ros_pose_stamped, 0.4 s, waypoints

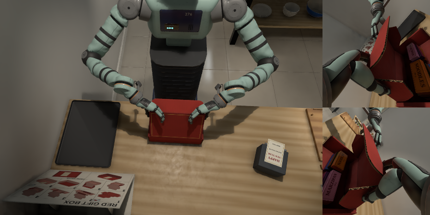R 495 -93 1044, 32 26 -91, 38 84 38, 67, tips 11 -1 104, 18 78 105, 3 79 105. L 495 96 1044, 33 -26 -91, -38 84 -38, 68, tips 11 2 104, 18 -79 106, 4 -78 105. Base. Camera 870 -21 1924, -43 -5 -90, -6 100 -3
right_pose: {position: {x: 0.4954, y: -0.0932, z: 1.0436}, orientation: {x: 0.225, y: 0.951, z: 0.168, w: 0.131}}
right_gripper: {position: 0.0672}
right_thumb: {thumb_x: 0.0108, thumb_y: -0.0013, thumb_z: 0.1042}
right_index: {index_x: 0.0177, index_y: 0.0782, index_z: 0.1049}
right_middle: {middle_x: 0.0029, middle_y: 0.0786, middle_z: 0.1050}
left_pose: {position: {x: 0.4955, y: 0.0963, z: 1.0439}, orientation: {x: -0.225, y: 0.950, z: -0.169, w: 0.134}}
left_gripper: {position: 0.0681}
left_thumb: {thumb_x: 0.0107, thumb_y: 0.0021, thumb_z: 0.1041}
left_index: {index_x: 0.0181, index_y: -0.0789, index_z: 0.1056}
left_middle: {middle_x: 0.0036, middle_y: -0.0782, middle_z: 0.1052}
base: {forward: 0.0000, left: 0.0000, turn_left: 0.000}

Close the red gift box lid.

right_pose: {position: {x: 0.4637, y: -0.0903, z: 1.0148}, orientation: {x: 0.142, y: 0.956, z: 0.244, w: 0.082}}
right_gripper: {position: 0.0645}
right_thumb: {thumb_x: 0.0143, thumb_y: 0.0015, thumb_z: 0.1042}
left_pose: {position: {x: 0.4642, y: 0.0935, z: 1.0154}, orientation: {x: -0.143, y: 0.956, z: -0.243, w: 0.086}}
left_gripper: {position: 0.0615}
left_thumb: {thumb_x: 0.0130, thumb_y: -0.0043, thumb_z: 0.1054}
left_index: {index_x: 0.0181, index_y: -0.0764, index_z: 0.1056}
left_middle: {middle_x: 0.0036, middle_y: -0.0762, middle_z: 0.1051}
